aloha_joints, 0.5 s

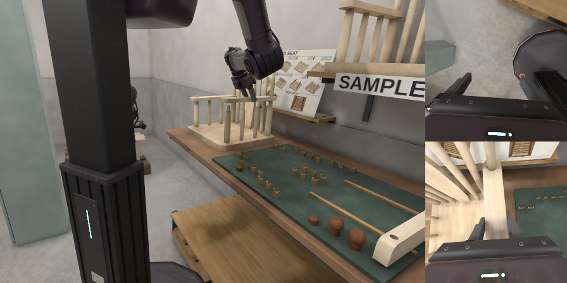R joints 28 14 -43 81 12 -83 61, 611 -137 1001, 44 -28 -85, -54 -84 0, 45. L joints 44 43 -124 93 -34 -44 119, 188 270 758, -1 23 -97, -29 -93 -22, 110. Torso joints 924. Base. Camera -472 -467 1162, 85 41 -32, 44 -90 3
[0.770, 0.747, -2.160, 1.626, -0.587, -0.775, 2.075, 1.00, 0.490, 0.242, -0.758, 1.409, 0.201, -1.449, 1.057, 0.41, 0.924, 0.000, 0.000, 0.000]

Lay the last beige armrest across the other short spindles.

[0.770, 0.747, -2.160, 1.626, -0.587, -0.775, 2.075, 1.00, 0.480, 0.240, -0.765, 1.382, 0.208, -1.408, 1.065, 0.32, 0.924, 0.000, 0.000, 0.000]
